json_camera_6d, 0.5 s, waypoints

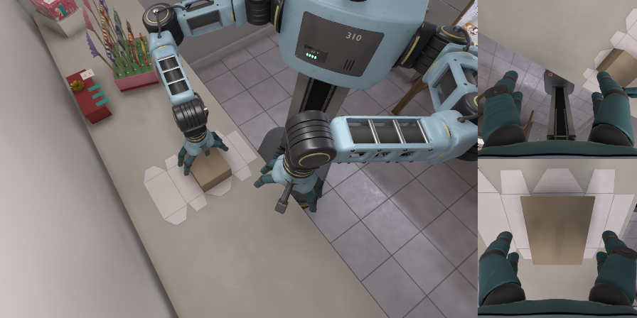R -111 -9 820, 3 43 90, 82 -52 23, 112, tips 19 -73 127, 19 72 127, -19 72 128, -19 -72 128. L 111 67 588, 2 43 90, -90 -39 21, 112, tips 19 66 131, 19 -66 131, -19 -66 131, -19 66 131. Base. Camera 1680, -2 -43 -90
{"right": {"position": [-0.111, -0.009, 0.820], "rotation": [-0.568, -0.735, 0.371, 0.822, -0.522, 0.227], "gripper": 0.112, "thumb": [0.019, -0.073, 0.127], "index": [0.019, 0.072, 0.127], "middle": [-0.019, 0.072, 0.128], "ring": [-0.019, -0.072, 0.128]}, "left": {"position": [0.111, 0.067, 0.588], "rotation": [-0.438, 0.816, -0.378, -0.899, -0.386, 0.207], "gripper": 0.112, "thumb": [0.019, 0.066, 0.131], "index": [0.019, -0.066, 0.131], "middle": [-0.019, -0.066, 0.131], "ring": [-0.019, 0.066, 0.131]}, "base": [0.000, 0.000, 0.000]}

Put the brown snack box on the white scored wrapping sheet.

{"right": {"position": [-0.110, 0.011, 0.858], "rotation": [-0.561, -0.740, 0.370, 0.827, -0.517, 0.220], "gripper": 0.112, "thumb": [0.019, -0.072, 0.127], "index": [0.019, 0.072, 0.127], "middle": [-0.019, 0.072, 0.127], "ring": [-0.019, -0.072, 0.128]}, "left": {"position": [0.111, 0.067, 0.588], "rotation": [-0.438, 0.816, -0.378, -0.899, -0.386, 0.207], "gripper": 0.112, "thumb": [0.019, 0.066, 0.131], "index": [0.019, -0.066, 0.131], "middle": [-0.019, -0.066, 0.131], "ring": [-0.019, 0.066, 0.131]}, "base": [0.000, 0.000, 0.000]}
